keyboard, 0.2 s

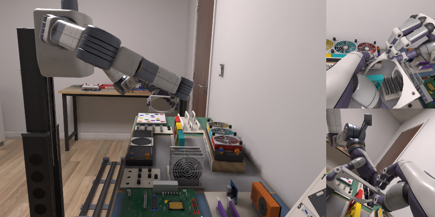R 46 184 1046, -3 71 70, -3 -70 71, 15, tips 15 32 124, 24 62 125, 6 62 125, -10 41 63, -21 39 56. L 7 231 1077, 4 66 -75, -100 -2 -7, 96, tips 16 18 119, 21 -114 119, 4 -110 123, -13 -111 119, -28 -104 102. Base. Camera 1299, 1 22 97, 100 -3 0

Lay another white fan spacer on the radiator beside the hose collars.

R> d1 r12 s18 k1 ring 0 0 1 little 0 0 1 L> a4 f6 w1 i2 thumb -1 0 0 ring 1 -1 0
